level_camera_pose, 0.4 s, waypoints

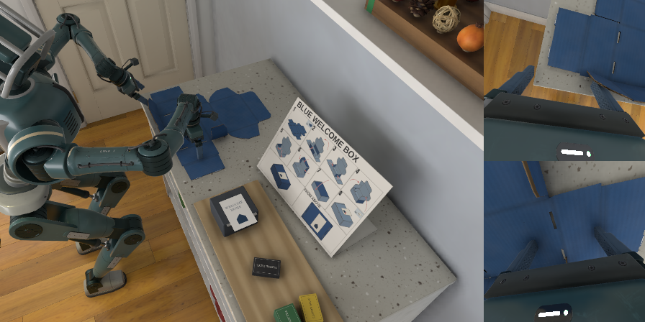R -180 1078 982, 0 100 0, 42 0 -91, 110. L -404 1055 1241, 50 84 23, 42 0 -91, 110. Base. Camera 1093, 0 77 64, 100 0 0
R455769495500600500542500409110 L399764560550584523542500409110 B500500500

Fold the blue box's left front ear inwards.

R455772495501600500542499409110 L411758556550584523542500409110
